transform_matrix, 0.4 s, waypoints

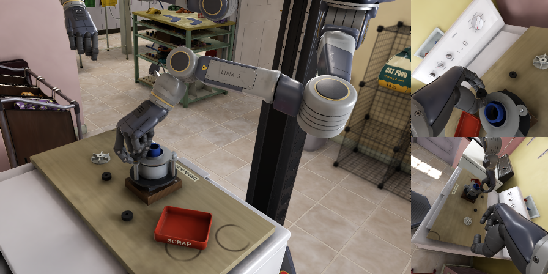R 480 -327 273, 0 0 -100, 22 98 0, 16, tips 17 25 107, 17 68 108, 6 43 74, -10 40 66, -22 39 60. L 555 1 143, -1 0 -100, -97 23 0, 18, tips 15 -30 124, 24 -63 125, 6 -63 125, -10 -41 57, -22 -41 52. Base. Camera 913 550 567, -64 -59 -49, -71 70 7
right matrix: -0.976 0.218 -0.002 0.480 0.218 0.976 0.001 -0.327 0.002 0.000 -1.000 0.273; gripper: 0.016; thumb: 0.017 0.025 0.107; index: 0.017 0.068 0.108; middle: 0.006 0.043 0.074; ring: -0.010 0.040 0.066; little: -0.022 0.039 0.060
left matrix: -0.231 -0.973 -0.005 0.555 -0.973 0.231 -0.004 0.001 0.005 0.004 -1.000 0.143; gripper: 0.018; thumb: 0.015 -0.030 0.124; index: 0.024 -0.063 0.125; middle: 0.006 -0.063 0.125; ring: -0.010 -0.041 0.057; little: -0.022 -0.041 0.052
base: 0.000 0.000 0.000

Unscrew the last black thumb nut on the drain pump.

right matrix: -0.976 0.218 -0.002 0.480 0.218 0.976 0.000 -0.327 0.002 -0.001 -1.000 0.273; middle: 0.006 0.043 0.075; ring: -0.011 0.040 0.066; little: -0.021 0.039 0.060
left matrix: 0.602 -0.799 -0.004 0.556 -0.799 -0.602 0.005 0.001 -0.006 0.000 -1.000 0.143; gripper: 0.003; thumb: 0.016 -0.039 0.122; index: 0.023 -0.058 0.124; middle: 0.006 -0.059 0.124; ring: -0.011 -0.042 0.056; little: -0.021 -0.041 0.051
